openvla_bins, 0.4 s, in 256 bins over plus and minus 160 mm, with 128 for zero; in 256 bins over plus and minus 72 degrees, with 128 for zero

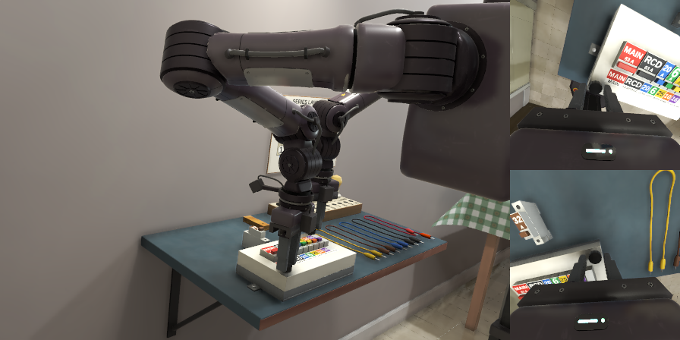R 146 142 1144, -11 97 22, 82 -3 57, 33. L 65 188 911, -11 97 22, 50 -14 86, 33. Base. Camera 458, 12 -97 -22

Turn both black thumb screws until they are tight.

127 134 129 136 65 113 77 127 133 129 135 64 114 77 128 128 128
